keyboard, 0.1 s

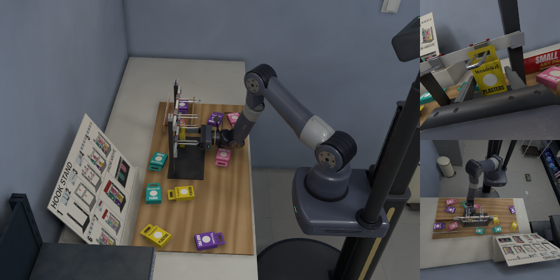R -77 1194 1420, -100 -1 2, 2 0 100, 66. Base. Camera 1277, 2 65 76, 100 -3 0

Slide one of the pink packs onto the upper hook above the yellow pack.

> d2
